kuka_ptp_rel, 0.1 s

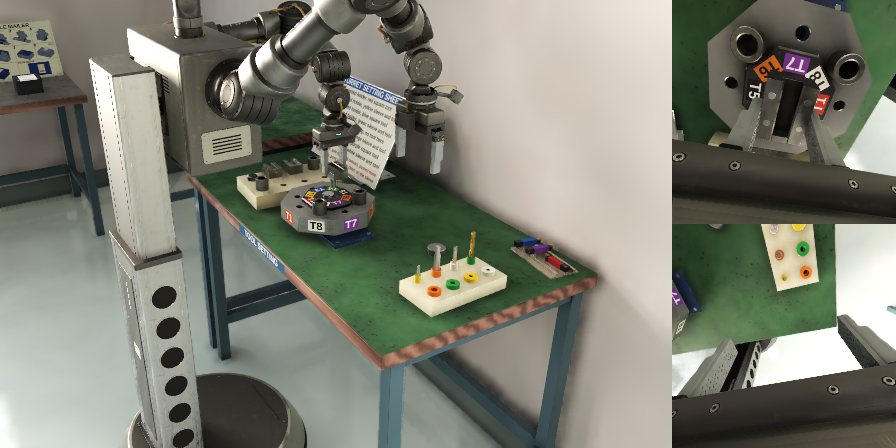R joints -18 137 10 128 -50 25 150, 384 -424 352, 0 0 -100, 0 -100 0, 110. L joints 98 -1 -109 102 -70 4 -79, 437 0 178, 0 0 -100, -100 4 0, 45. Torso joints 813. Base. Camera -513 -1501 889, 48 75 -45, 84 -54 0

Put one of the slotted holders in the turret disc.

R: PTP_REL {A1 -0.03, A2 0.09, A3 0.10, A4 0.05, A5 0.02, A6 0.02, A7 0.14}
L: PTP_REL {A1 -0.81, A2 -2.78, A3 -0.23, A4 -3.11, A5 0.13, A6 0.13, A7 -0.18}
L: GRIP(35.1)
